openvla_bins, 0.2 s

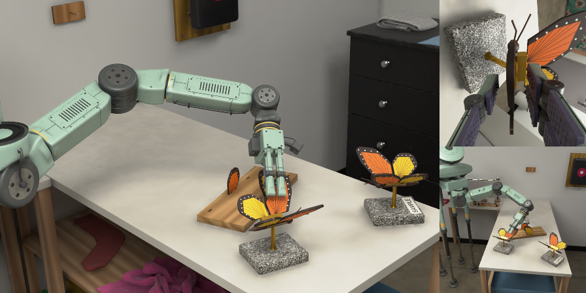R 123 107 1591, 5 88 -48, 23 -47 -85, 32. Camera 852, -4 -92 -39

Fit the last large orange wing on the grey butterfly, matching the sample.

118 103 140 128 128 129 76
